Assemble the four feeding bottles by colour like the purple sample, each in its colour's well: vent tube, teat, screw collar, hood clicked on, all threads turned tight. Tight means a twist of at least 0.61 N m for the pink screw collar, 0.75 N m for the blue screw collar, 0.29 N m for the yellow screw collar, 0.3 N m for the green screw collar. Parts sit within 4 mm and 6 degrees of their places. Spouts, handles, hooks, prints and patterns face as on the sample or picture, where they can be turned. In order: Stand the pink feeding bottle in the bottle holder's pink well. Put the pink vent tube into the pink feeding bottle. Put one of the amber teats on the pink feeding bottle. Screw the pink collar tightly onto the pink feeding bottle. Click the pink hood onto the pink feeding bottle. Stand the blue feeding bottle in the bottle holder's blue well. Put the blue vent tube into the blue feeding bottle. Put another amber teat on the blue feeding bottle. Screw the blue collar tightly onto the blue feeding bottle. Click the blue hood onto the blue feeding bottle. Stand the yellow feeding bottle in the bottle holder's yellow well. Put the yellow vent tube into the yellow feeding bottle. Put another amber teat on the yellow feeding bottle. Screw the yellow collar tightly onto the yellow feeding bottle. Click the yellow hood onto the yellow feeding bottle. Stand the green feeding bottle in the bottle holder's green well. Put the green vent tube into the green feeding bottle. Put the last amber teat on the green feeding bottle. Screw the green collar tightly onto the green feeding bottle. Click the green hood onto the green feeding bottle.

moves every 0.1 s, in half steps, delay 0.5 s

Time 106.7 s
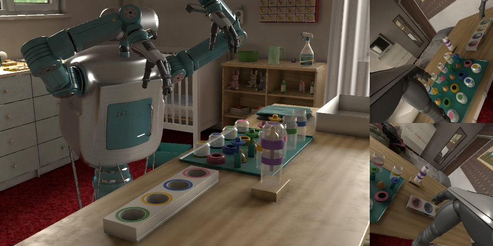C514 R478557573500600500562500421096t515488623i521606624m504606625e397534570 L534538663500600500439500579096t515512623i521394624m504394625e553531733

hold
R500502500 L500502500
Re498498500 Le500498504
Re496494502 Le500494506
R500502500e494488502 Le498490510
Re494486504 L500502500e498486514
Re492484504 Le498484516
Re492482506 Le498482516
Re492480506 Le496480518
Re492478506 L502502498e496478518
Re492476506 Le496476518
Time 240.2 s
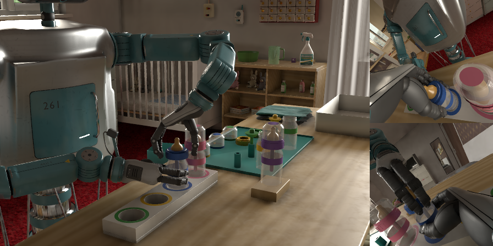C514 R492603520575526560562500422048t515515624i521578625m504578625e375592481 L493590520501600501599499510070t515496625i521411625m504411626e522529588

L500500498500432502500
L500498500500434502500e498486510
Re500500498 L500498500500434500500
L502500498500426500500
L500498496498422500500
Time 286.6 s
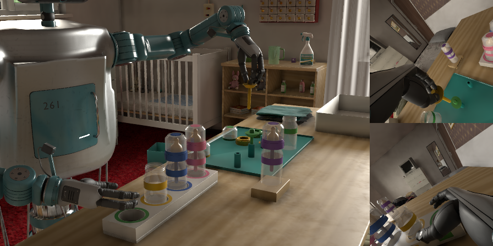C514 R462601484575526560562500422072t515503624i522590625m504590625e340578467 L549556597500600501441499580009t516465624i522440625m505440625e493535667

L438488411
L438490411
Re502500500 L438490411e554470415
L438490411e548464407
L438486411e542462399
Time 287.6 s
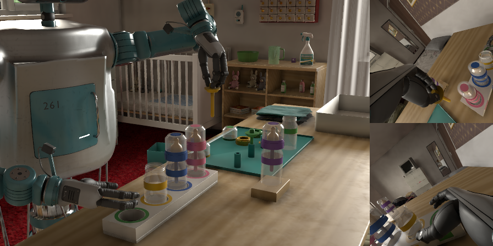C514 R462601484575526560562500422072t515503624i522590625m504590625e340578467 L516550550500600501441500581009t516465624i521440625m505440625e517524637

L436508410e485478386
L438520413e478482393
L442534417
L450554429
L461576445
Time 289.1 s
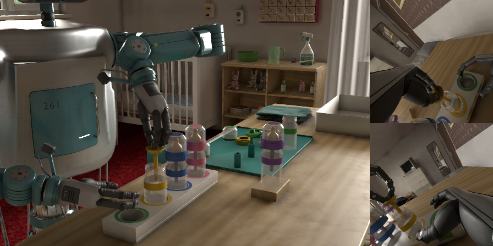C514 R462601484575526560562500422072t515503624i522590625m504590625e340578467 L480578499500600500441500581009t516465624i521440625m505440625e516525572

hold
L500500500
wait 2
L496510500
L494520502
L496522502
L498516500
L500510500
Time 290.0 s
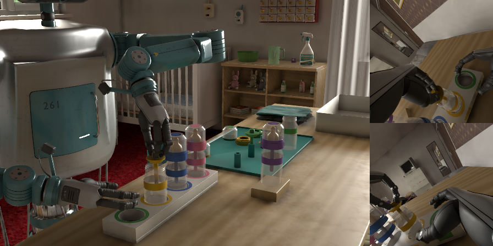C514 R462601484575526560562500422072t515503624i522590625m504590625e340578467 L480583499500600500441500581009t516465624i521440625m505440625e517528572

hold
hold
hold
L500498500t501495498i500503499m500502499
Lt500499500i500501500m500501500
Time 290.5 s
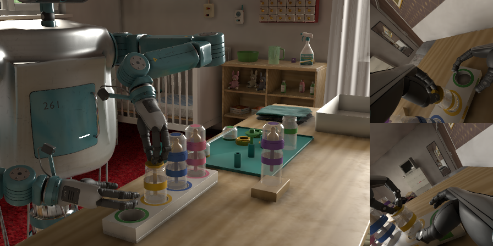C514 R462601484575526560562500422072t515503624i522590625m504590625e340578467 L479586499500600500441500581009t516465624i521440625m505440625e516530571

Lt500501500i500499500m500499500
L500498500t500502500i500498500m500498500
L500488500t500502500i500497500m500497500
L500474500t500503500i500497500m500497500e500478502
L504452506t500509500i500491500m500492500
L510434514t500514500i500486500m500487500
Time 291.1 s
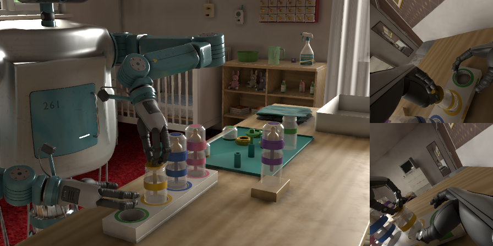C514 R462601484575526560562500422072t515503624i522590625m504590625e340578467 L479587499500600500441500581011t516466625i521440625m504440625e516530571

L525430537500496500500t500513500m500488500
L541436559500492500500i500494500
L554456579500486500500e526474589
L560478587502482500500
L562496589502482500500
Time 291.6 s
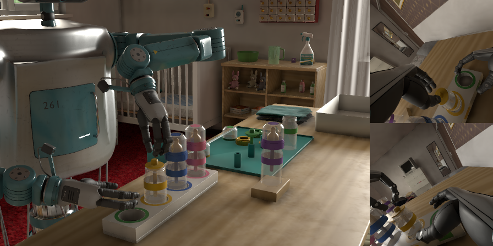C514 R462601484575526560562500422072t515503624i522590625m504590625e340578467 L480579500500600500441500580024t516472625i522433625m504434625e517526572

L562506589502482500500
L564514592500480500500
L562520591500480500500
L562522589502482500500
L562522587502482500500
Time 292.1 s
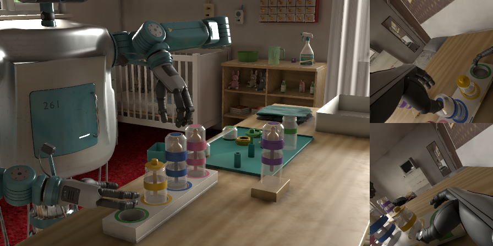C514 R462601484575525561563500422072t515503624i522590625m504590625e340578467 L492568518500600500432500574044t516483625i522424625m504424625e522520591

L562524589502482500500
L562524589500482500500
L560524589500480498500
L560524589502480498500
L562524589502482500500
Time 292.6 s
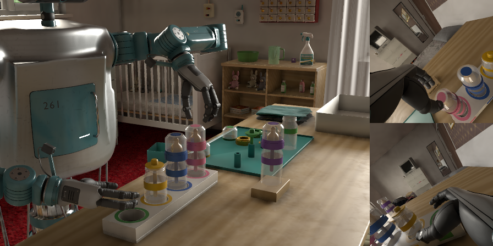C514 R462601484575526561563500422072t515503624i522590625m504590625e340578467 L509572542500600500421500561044t516483625i522424625m504424625e523526621

L564522590500482500500e438514577
L562522589500482500500e438514567
L560524587500480500500e441514557
L560524589500480500500e445512545
L562524589500482498500
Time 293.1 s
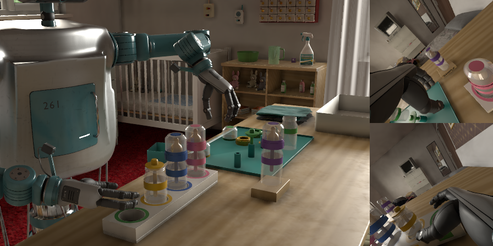C514 R462601484575526561563500422072t515503624i522590625m504590625e340578467 L525578566500600500411500546044t516483625i522424625m504424625e511531649

L562522589500482498500
L562524589500482500500
L562524589500482500500
L560526587502482500500e480506512
L560530587502482500500
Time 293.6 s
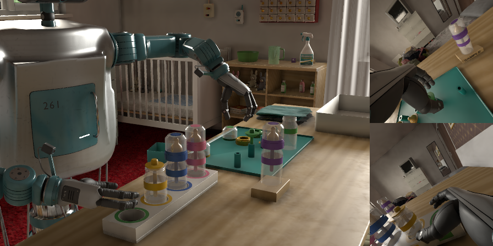C514 R462601484575526560562500422072t515503624i522590625m504590625e340578467 L542585590500600500405500531044t516483625i522424625m504424625e494535666

L560532585500482498500
L556536581500484498500
L550538575500486498500
L539538557e510508494
L527536539502496500500
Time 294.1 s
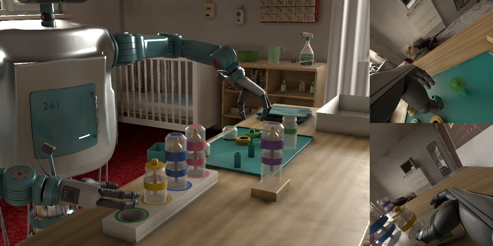C514 R462601484575526561563500422072t515503624i522590625m504590625e340578467 L558591613499600500401499515044t516483625i522424625m504424625e486535672

L516528520
L506522510
hold
L500504500
hold
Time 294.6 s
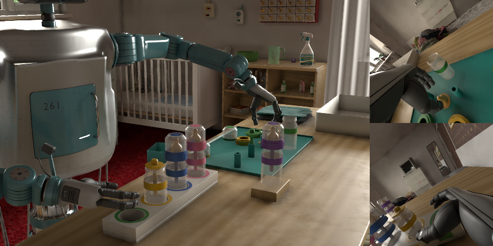C514 R462601484575526560562500422072t515503624i522590625m504590625e340578467 L571601632500600500400500503044t516483625i522424625m504424625e486536671

hold
hold
L500518500
L500536500
L500544500
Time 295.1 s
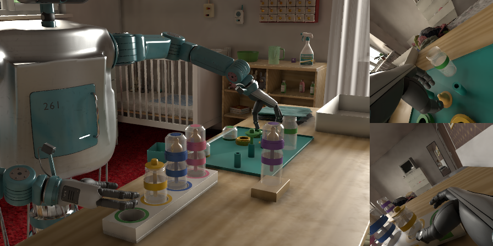C514 R462601484575526560562500422072t515503624i522590625m504590625e340578467 L572605634500600500400500503044t516483625i522424625m504424625e487536670

L500540500
L500534502
L500526500
hold
hold
hold
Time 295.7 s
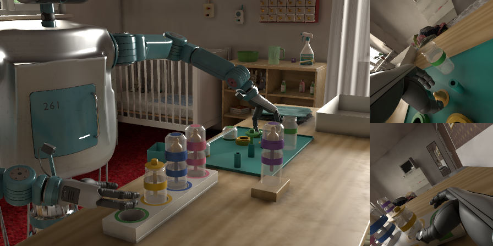C514 R462601484575526560562500422072t515503624i522590625m504590625e340578467 L572611634500600501400500503044t516483625i522424625m504424625e489536669

hold
hold
Lt500494500i500505500m500505500
hold
Lt499494500m500505500
Lt499495500i500504500m500505500
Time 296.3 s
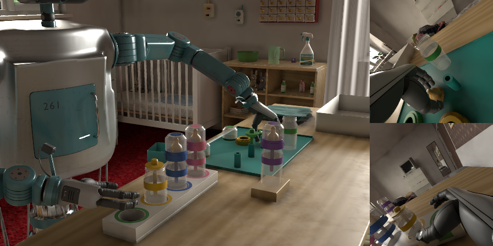C514 R462601484575526560562500422072t515503624i522590625m504590625e340578467 L572616634500600501400500503044t516483625i522424625m504424625e491536668

Lt500495500i500504500m500505500
Lt500495500i500504500m500505500
L500502500t500495500i500504500m500505500
Lt500500499i500504500m499500500
Lt500498499i499500500m500501499
Lt500494498i499501499m500502499
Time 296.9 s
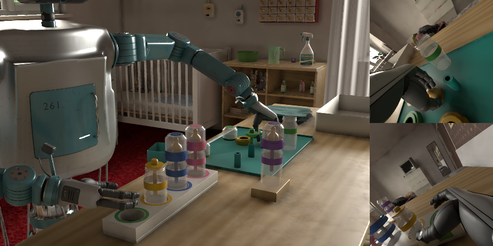C514 R462601484575526560562500422072t515503624i522590625m504590625e340578467 L572616634500600501400500503030t515475625i522430625m504430625e491536668

Lt501489498i499503499m500503499
Lt501491498i500504499
L500492500
L498482498t500493499
L496464494
L490444486e476502515
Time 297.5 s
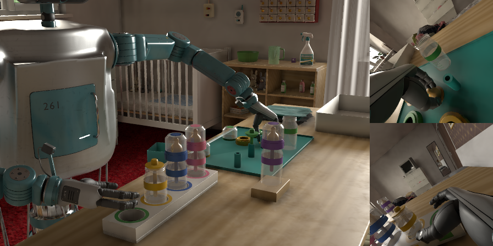C514 R462601484575526560562500422072t515503624i522590625m504590625e340578467 L572617634500600501400500503025t515474624i521433625m504433625e491536668

L479432469
L467426451498502500500
L457430437500504500500
L452436427500506500500t500491498i500505499m501504499
L446448421500508500500t500490498i500506499
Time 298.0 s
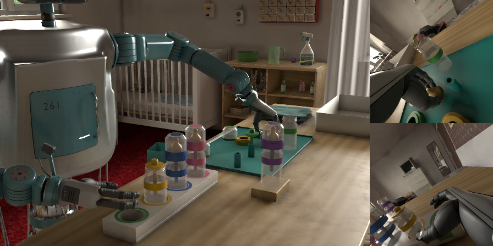C514 R462601484575526560562500422072t515503624i522590625m504590625e340578467 L572613634500600501400500503024t515472624i521433625m504433625e490536669

L444456417500508502500t500490497e512500494
L442462413500508502500m500505498e524504485
L442468413500508500500t500490497e533502479
L442472413500508500500e539498475
L442472411498508502500
